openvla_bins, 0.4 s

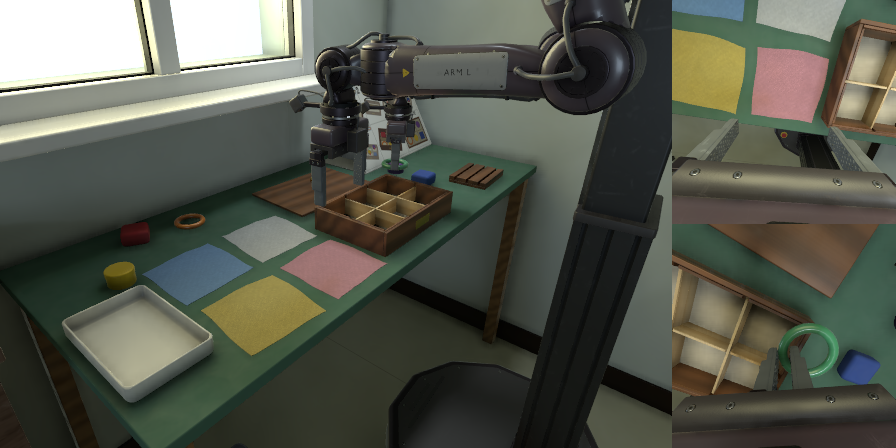R 155 -158 1154, 0 89 45, 17 -45 88, 14. L 9 -66 800, 0 89 45, 59 -36 72, 110. Base. Camera 482, 0 -89 -45

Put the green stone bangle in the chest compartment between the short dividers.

99 153 80 129 102 114 22 128 128 128 128 128 128 255 128 128 128
